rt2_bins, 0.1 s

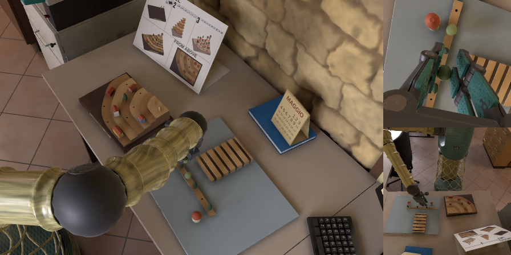R 751 -283 129, 1 26 -97, 100 0 1, 21. Base. Camera 427 -887 1217, 30 51 -81, 86 -52 0

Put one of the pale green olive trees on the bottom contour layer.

0 128 146 128 126 127 128 255 128 128 128
